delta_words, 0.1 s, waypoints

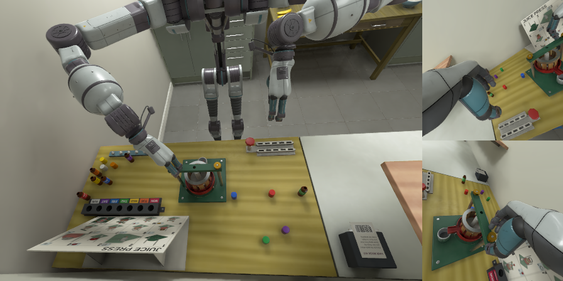R -248 665 340, -1 100 0, 74 1 -68, 41, tips 21 27 153, 34 89 154, 9 89 154. L 162 549 494, 0 100 -1, 3 1 100, 59, tips 21 -18 153, 34 -98 155, 9 -98 155. Base. Camera 899, -10 82 56, 99 13 0

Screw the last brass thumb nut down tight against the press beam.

R left 1 down 1 ccw 31 close 10t500505500i500496500m500493500 L right 1 down 1 near 1 tipaway 0 open 1t500500500i500500500m500501500 B500500500
